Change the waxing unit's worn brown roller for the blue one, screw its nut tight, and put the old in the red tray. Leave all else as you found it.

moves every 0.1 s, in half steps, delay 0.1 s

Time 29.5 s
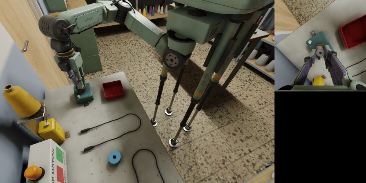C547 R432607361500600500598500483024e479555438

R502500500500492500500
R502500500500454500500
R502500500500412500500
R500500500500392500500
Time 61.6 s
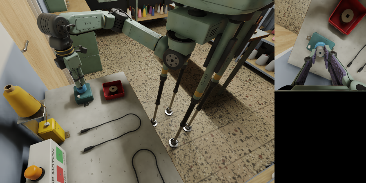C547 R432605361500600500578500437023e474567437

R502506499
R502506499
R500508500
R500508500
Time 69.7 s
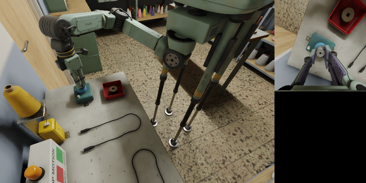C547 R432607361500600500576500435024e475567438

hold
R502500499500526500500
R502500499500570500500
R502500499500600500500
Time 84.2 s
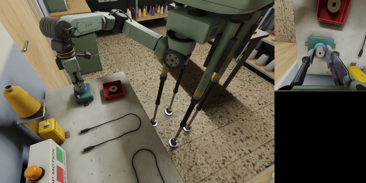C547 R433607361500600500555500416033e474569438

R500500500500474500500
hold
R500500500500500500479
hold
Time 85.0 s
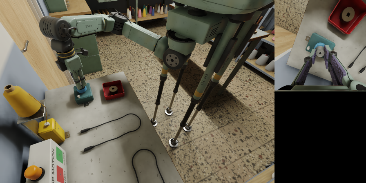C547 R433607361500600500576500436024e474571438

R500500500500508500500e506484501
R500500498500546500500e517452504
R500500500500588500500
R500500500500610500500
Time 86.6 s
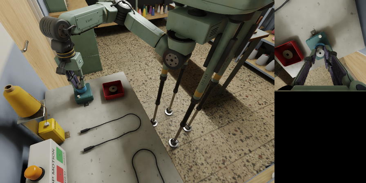C547 R433608361500600500402500518023e479556438

R502502500500612500500e500504502
R502502500500612500500e498506500
R500502500500610500500e500500500
R500502500500612500500e498502500
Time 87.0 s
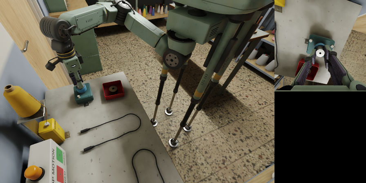C547 R433608361500600500447500585023e479557438

R502502500500614500500
R502502500498610500500e500504502
R502502500498614500500e500504502
R500502498500614500500e496512501
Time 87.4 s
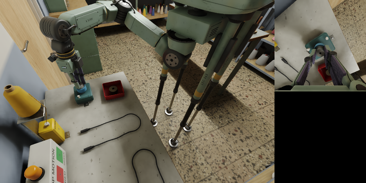C547 R433608361500600500527500596023e479556438

R500502498500612500500e498504500
R500502500498612500500e500504502
R500502500498610500500e500502502
R500502500498610500500
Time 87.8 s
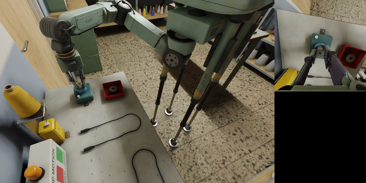C547 R433608361500600500590500544023e479557438

R500502498500604500500
R500502498500566500500
R500502500500526500500
hold
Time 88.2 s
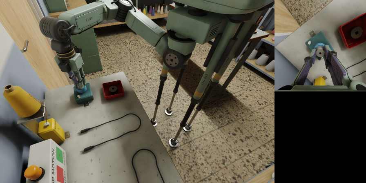C547 R433608361500600500597500477023e480553437

hold
R500502498500498500510
hold
hold
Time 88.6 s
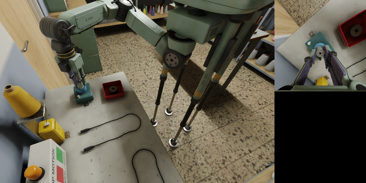C547 R433608361500600500597500475024e480552437

hold
R500498502500492500500
R500498502500454500500e492522506
R500500500500414500500
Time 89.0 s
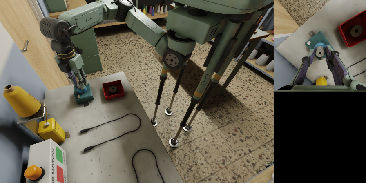C547 R433608361500600500597500477033e480553437

R500502500500394500500
R500500500500392500500
R500500500500392500500
R500500498500390500500
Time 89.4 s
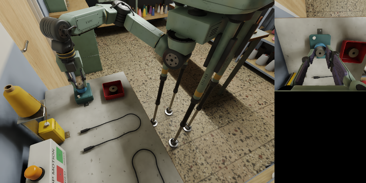C547 R433608361500600500589500546033e478559438

R500500498500390500500
R500500500500390500500
R500500502500392500500e498506500
R500500500500390500500
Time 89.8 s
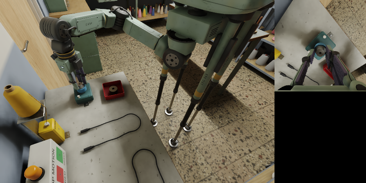C547 R433608361500600500528500596033e475565438

R500500500500392500500e498504500
R500502500500388500500e504490501
R500500502500390502500
R500500500500398502500
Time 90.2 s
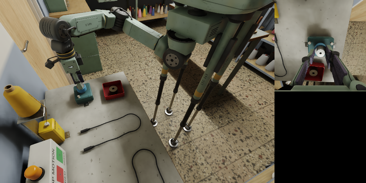C547 R433608361500600500450500587033e476565438

R500500500500436500500
hold
hold
R500500500500500500479
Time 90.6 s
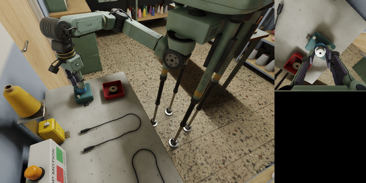C547 R433608361500600500415500553033e475567439

hold
hold
hold
hold
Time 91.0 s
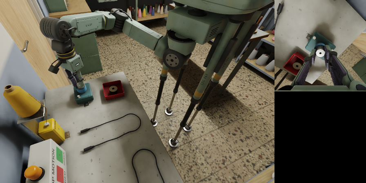C547 R433608361500600500415500552024e475567438

hold
R500500500500506500500
R500500500500538500500
R500500500500572500500
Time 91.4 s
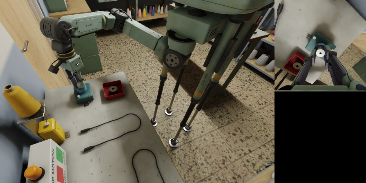C547 R433608361500600500416500554023e475567438

R500500500500586500500
R500500500500590500500
R500500500500590500500
R500500500500588500500
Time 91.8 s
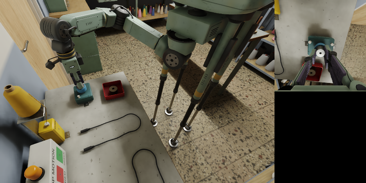C547 R433608361500600500460500592023e477563439

R500500500500590500500
R500500500500590500500
R500500500500586500500
R500500500500580500500e498506501
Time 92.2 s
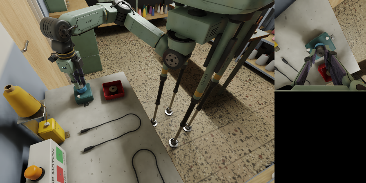C547 R433608361500600500526500597023e479557438

R502500500500580500500
R502500500500582500500e502496500
R502500500500582500500e498508501
R502500500498580500500
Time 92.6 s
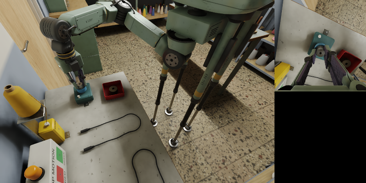C547 R432608361500600500576500565023e479556438

R502500500498580500500e504494501
R502500500500580498500
R502500499500582498500
R500500498500576500500
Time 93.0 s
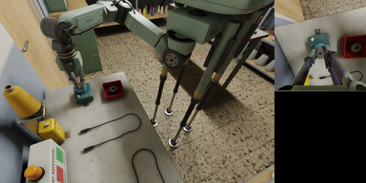C547 R433608361500600500599500512024e480555438

R502500500500548500500
hold
hold
hold
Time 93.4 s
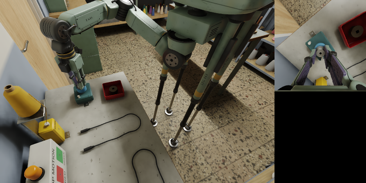C547 R432608361499600500597501477023e481551437

R502500499498500500512
hold
R502500499500500498500
hold
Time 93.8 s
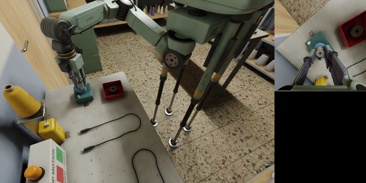C547 R433608361500600500597500476031e481551437

R500500500500500500500
hold
R500492502500500500524
R500480500e498504500
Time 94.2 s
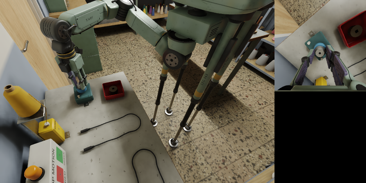C547 R433608361500600500597500476035e481551437

R500462500500500500540e497504497
R500446500500500500540e498496493
R500434500500500500540e494500492
R500432500500500500533e493498488
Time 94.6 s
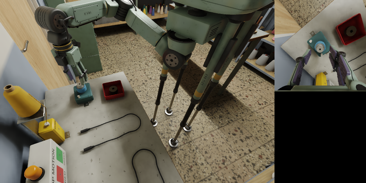C547 R433598361500600500597500476061e481551437

R500442500e499490487
R500456498
R500476500
R500490500
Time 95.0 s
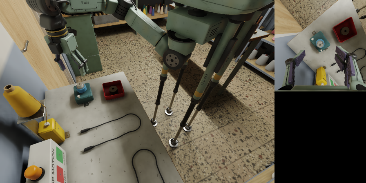C547 R433587361500600500597500476089e481549434

hold
hold
hold
hold
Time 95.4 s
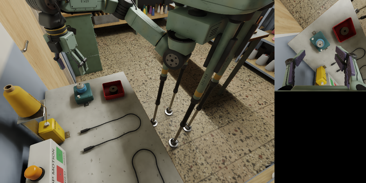C547 R433587361500600500597500476089e481549434

hold
hold
hold
hold
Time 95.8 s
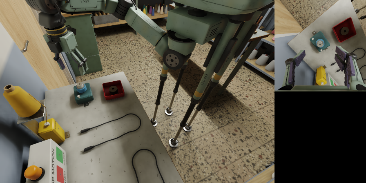C547 R433587361500600500597500476089e481549434

done
